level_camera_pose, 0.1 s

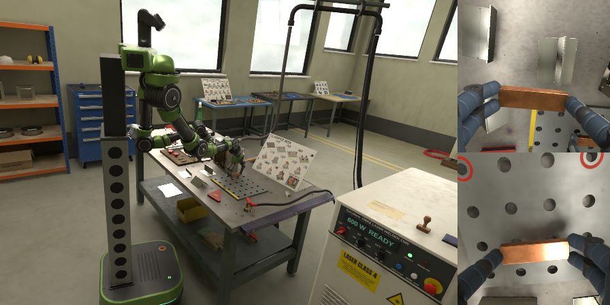R 128 818 1714, -1 100 0, -81 -1 -59, 73, tips 0 -44 145, 12 46 146, -12 46 146. L -81 737 1744, 0 100 0, 81 0 59, 73, tips 0 44 145, 12 -46 146, -12 -46 146. Base. Camera 1617, 4 36 93, 100 -10 0
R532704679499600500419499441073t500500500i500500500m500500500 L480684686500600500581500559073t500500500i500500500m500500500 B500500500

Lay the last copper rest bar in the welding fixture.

R532705679500600500419500441058t500536490i500469495m500469495 L480684686500600500581500558059t500464491i500532495m500532495
